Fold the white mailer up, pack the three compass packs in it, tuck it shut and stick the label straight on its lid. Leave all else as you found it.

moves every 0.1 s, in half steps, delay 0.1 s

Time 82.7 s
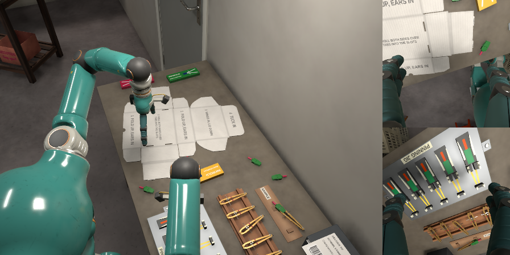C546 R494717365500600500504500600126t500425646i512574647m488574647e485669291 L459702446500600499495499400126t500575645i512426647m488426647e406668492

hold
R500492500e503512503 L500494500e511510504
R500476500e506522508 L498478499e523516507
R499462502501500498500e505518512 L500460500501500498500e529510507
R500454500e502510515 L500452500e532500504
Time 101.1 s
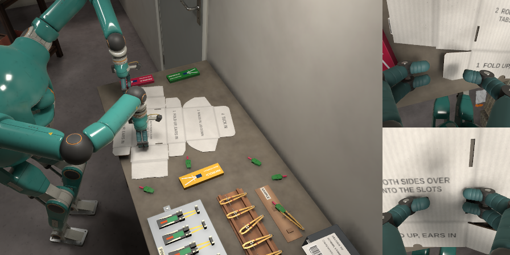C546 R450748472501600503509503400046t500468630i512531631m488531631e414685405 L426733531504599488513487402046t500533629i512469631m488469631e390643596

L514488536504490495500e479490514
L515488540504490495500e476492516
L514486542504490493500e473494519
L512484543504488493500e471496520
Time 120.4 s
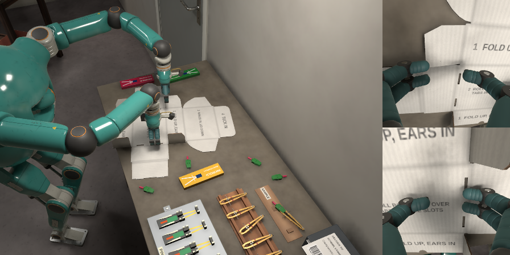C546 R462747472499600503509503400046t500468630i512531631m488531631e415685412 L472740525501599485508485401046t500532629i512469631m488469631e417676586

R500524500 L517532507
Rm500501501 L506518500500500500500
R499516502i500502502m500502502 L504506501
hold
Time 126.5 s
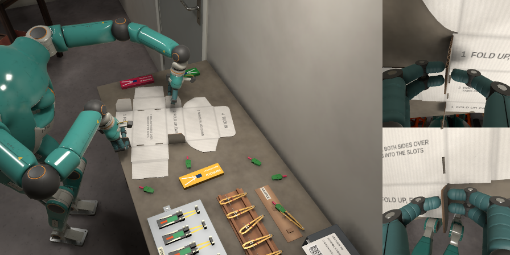C546 R434739459525594522509521403006t500485630i512508631m488509631e398682375 L476737517479598497507499400006t500514630i512491631m488492631e427677562

Rt500505500 Lt500495500i500504500
Rt500500499i500499499m500499499 Lt500495500m500501500
Rt500504496i500496497m500497497 Lt500497497i500503498m500503498
Rt500509493i500492494m500493495 Lt500492494i500507495m500508495
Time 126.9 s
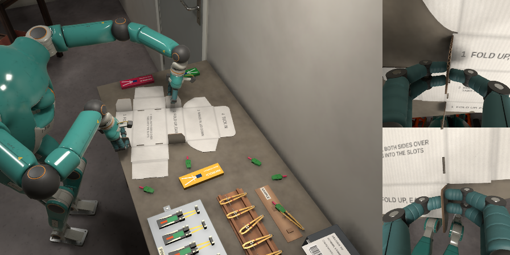C546 R434739459525594522509521403001t500488630i512506631m488506631e398682375 L476737517479598497507499400000t500511630i512494631m488494631e427677562

Rt500513491i500489493m500489494 Lt500488490i500511492m500512492
Rm500490494 Li500510493
Rt500512493i500489494 Lt500487492i500511494m500511494
hold
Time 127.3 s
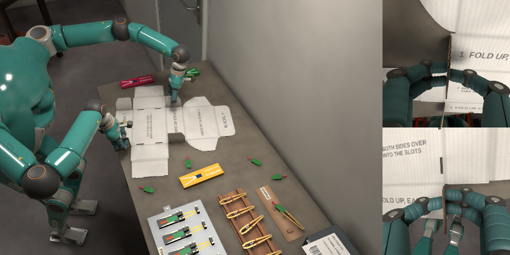C546 R434739459525594522509521403000t500490629i512505630m488504630e398682375 L476737517479598497507499400000t500510629i512496630m488495630e427677562

R497500501 L497500501
Rt500512492 Lm500511493
hold
hold
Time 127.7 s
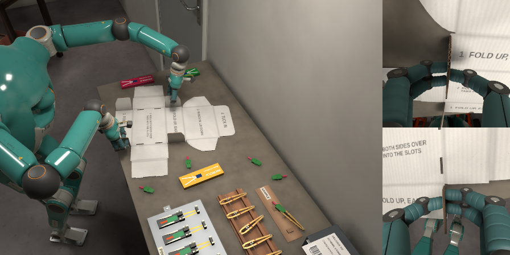C546 R434739460525594522509521403000t500490629i512505630m488505630e398682375 L476737517479598497507499400000t500510629i512496630m488496630e426677563

R504498501 L495498494500500492500
R510496503 L493496487501500484500
R513494506499500502500 L490494486503500476500
R519494506498498506500 L486494485503500470500
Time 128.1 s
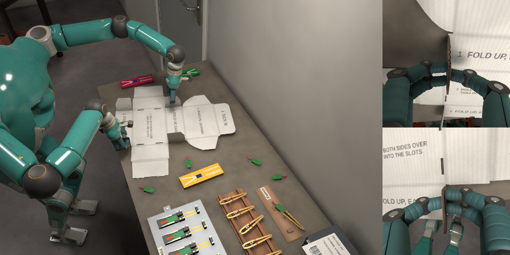C546 R435738460524595522509520402000t500490629i512505631m488505630e399682376 L475736516490600499507500400000t500510630i512495631m488496630e425675568

R523496507497498510500 L482494484502500467500
R525496508497498510500 L478496485502502467500
R525498508497498510500t500512492i500488492m500489494 L477498486501502469500
R527498508496498511500 L476498488500502473500
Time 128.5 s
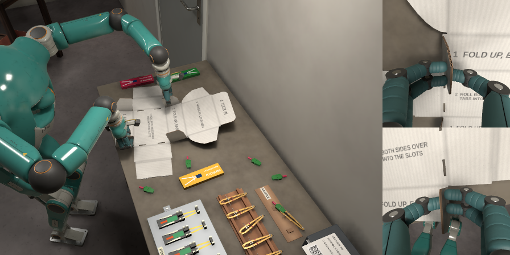C546 R439738460516597519509517402000t500489629i512505631m488507630e402681380 L472735515516599502508500400000t500511631i512493631m488495631e421672577

R527502508495500511500 L474500490500504475500
R527504506495500509500 L474502490501504477500t500486489i500514491m500511493
R525508506495500509500 L474504488500504479500e491492514
R525512508495500509500 L476506488500504481500
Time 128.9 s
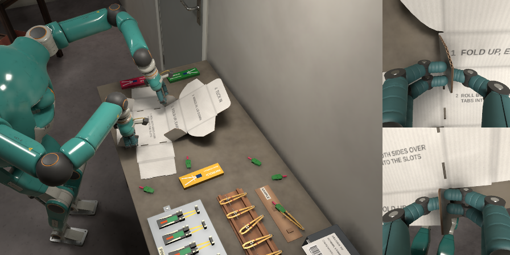C546 R443738461507599514509513401000t500490629i512504631m488507629e406681386 L468735514534594503508500400000t500511631i512492630m488496631e419670582

R523516507493500508500 L478508489500504485500
R521518507493500508500 L480510490499504489500
R519520506493502508500 L482510490499504491500
R515522505496502507500 L482510490500504494500t500485488i500514494m500510494
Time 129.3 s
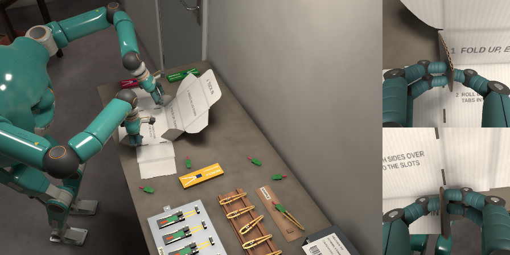C546 R446739461500600508510508401000t500490628i512505631m488507629e409681392 L464735514545589503508499400000t500512631i512492629m488496631e417670584

R511520504
R506518502500502500500
hold
hold
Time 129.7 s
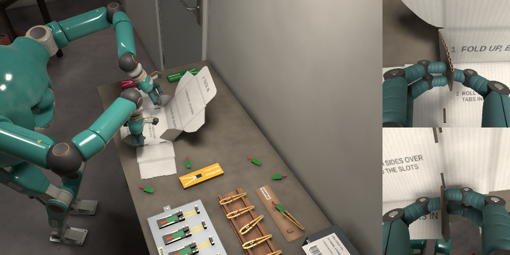C546 R447739461499600507510507401000t500490628i512505631m488507628e410681393 L464735514547588504509500400000t500512631i512492629m488496631e417670584

R511520505497498503500 L490510493500502492500
R521524507494494506500 L485512495502500482500
R525528508492492506500 L480516496503498478500t500485487i500513495
R523530507492492506500 L480518496501498477500
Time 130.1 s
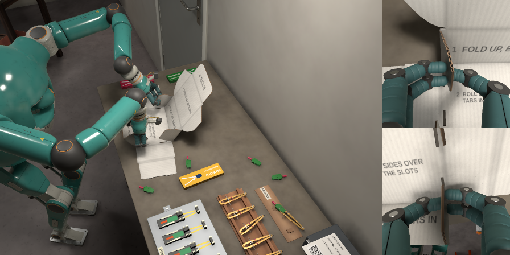C546 R450741462494600503514504401000t500490627i512505631m488506628e412682398 L462736515557582506511500401000t500511631i512493629m488496631e418672584

R521534507494492505500 L480520498501498477500
R518534503494494505500 L480520498503498478500
R512526502495496503500 L482522498503498478500i500511496e510522482
L482522498502498480500
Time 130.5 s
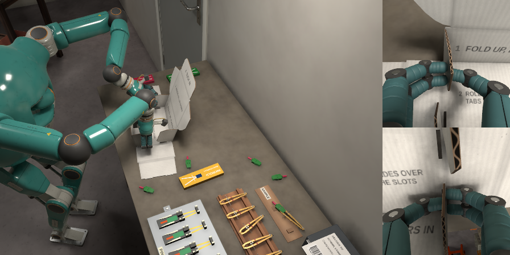C546 R453745463490599498519500402000t500491627i512505632m488506628e414684405 L458738515572569509514498401000t500511630i512495629m488496631e419677582

L484522499
L486524498
L490518499499502502500
Rt500511495i500486490m500489497 Li500509497m500511492
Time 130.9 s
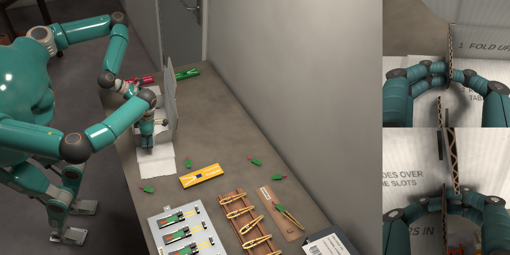C546 R453746463490599498520500402000t500491627i512505632m488506628e414684405 L456741516576565510515497401000t500510630i512495629m488495631e419680582

hold
hold
Rt500506497i500493495m500494498 L499518497500500506500t500483486i500512496m500514490
R504510499t500500499i500500499m500500499 L498524499499500510500t500482485i500512495m500515489
R504508499t500499500i500502500m500501500 L500522500
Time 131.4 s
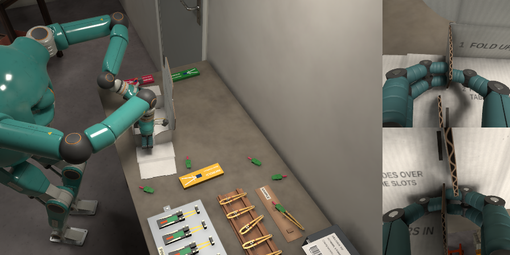C546 R453745463490599498519500402000t500490627i512505633m488506628e414684405 L456742516575566510515497401000t500510629i512495629m488495631e419680582

R503504499t500497500i500503499m500503500e501494498 L500518500500502506500m500515488
R503502499t500496501i500504500m500504501 Lt500483488i500515492m500515489
R504494499501502496500t500491501i500511499m500509501
R508468500505500485500t500483502i500519499m500518502
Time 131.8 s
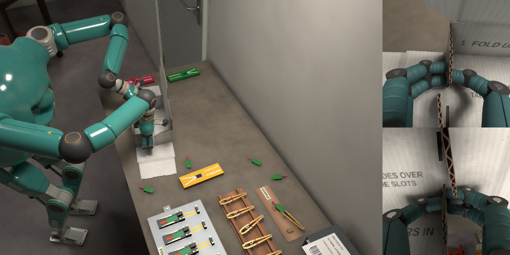C546 R454745463491600498519500402008t500486628i512511632m488510629e414682404 L456742516573568509515497401000t500510629i512495629m488495631e419680582

R513442500508500473500t500484503i500518499m500517502
R516422497517502466500t500490502i500512499m500513501 L503518499
R520416490527504462500
R527426469531504468500m500503500e458478413 L503520499
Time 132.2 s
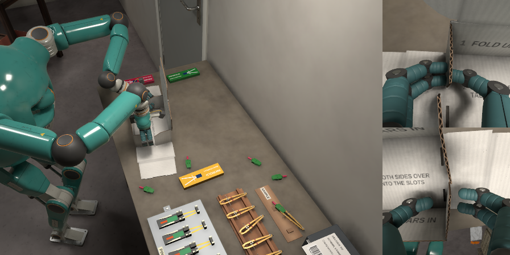C546 R457731462513599508519505402038t500471630i512527631m488526630e409676392 L456742516573568509515497401000t500510629i512495629m488495631e419680582

R534448446532502479500e450490411
R537480423525500493500
R534508410517498507500
R536520404511498512500
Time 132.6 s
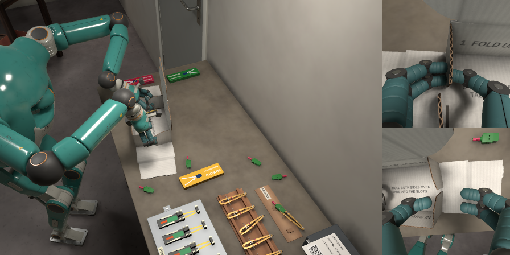C546 R463722449525593527519523404040t500471630i512528631m488528630e399676376 L456742516573568509515497401000t500510629i512495629m488495631e419680582

R536520404510498514500
R534520404510498514500
R534524406509496511500 L502518501500502500500
R533532410507496511500 L501518503490502499500
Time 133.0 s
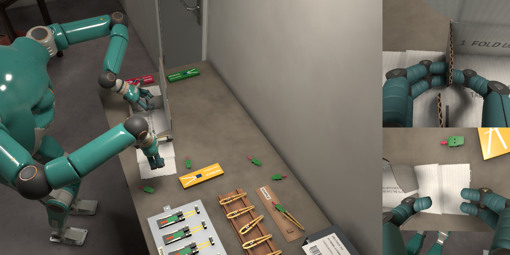C546 R470726428516592535518532407040t500471630i512528631m488528630e396680372 L456742516573568509515497401000t500510629i512495629m488495631e419680582

R527544420507498511500 L501518504480502498500
R519556447e503520505 L500518506475500494500
R511558472 L500518506473500494500
R504538489 L500518506472502495500
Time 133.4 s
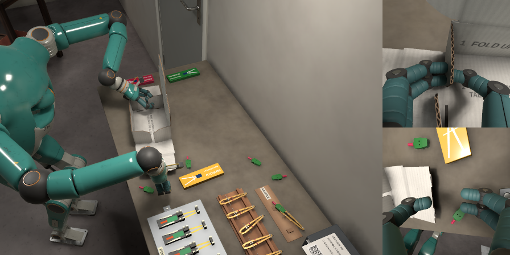C546 R474736413510591540517538409040t500471630i512528631m488528630e396685373 L456742516575567499515481403000t500510629i512495629m488495631e414681590

R502516501500500500500 L500518506475502494500
R497502522502500501500 L501518503485500495500
R494500540504500501500 L503518499496500499500
R492500539513502500500 L504516495510502503500
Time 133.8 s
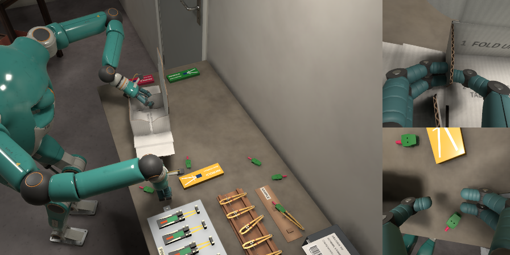C546 R474739416510591541517539409040t500471630i512528631m488528630e396686373 L455743517576564489515467407000t500510629i512495629m488495631e410682595

R490498532520504498500 L504516495522500505500
R487494536523504495500t500500499 L504516493526500504500
R485490535519506491500 L504516495527500506500e531500453
R480490538519506491500 L504518495527500506500e531498453
